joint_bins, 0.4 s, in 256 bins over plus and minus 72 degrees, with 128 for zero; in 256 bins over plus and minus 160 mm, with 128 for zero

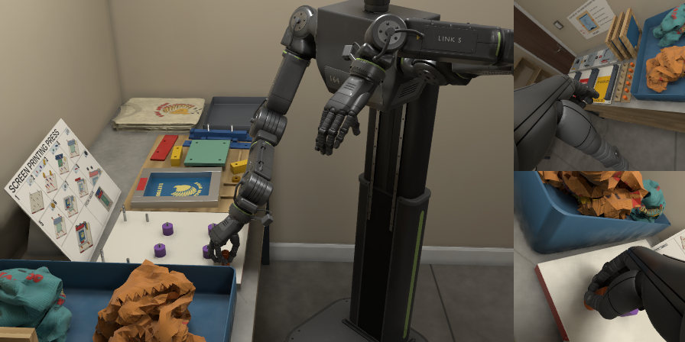R joints 26 6 -50 74 -10 -70 66, 538 -38 45, 0 0 -100, 97 -25 0, 4, tips 18 31 102, 19 42 103, 4 53 104, -9 36 47, -19 35 42. L joints 139 66 -121 115 86 -70 48, 501 287 492, 0 0 -100, -100 0 0, 81, tips 13 10 103, 18 -89 104, 3 -90 105, -11 -90 102, -24 -88 86. Torso joints 920. Base. Camera 1245 927 962, -57 -67 -48, -76 65 -2

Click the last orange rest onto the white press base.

128 130 129 134 130 124 126 185 125 106 129 129 159 130 129 145 129 128 126 133 129 127 133 128 128 128 128 128 128 128 255 128 128 128 128 128 128 128 128 128 128 128 128 128 128 128 128 128 128 128
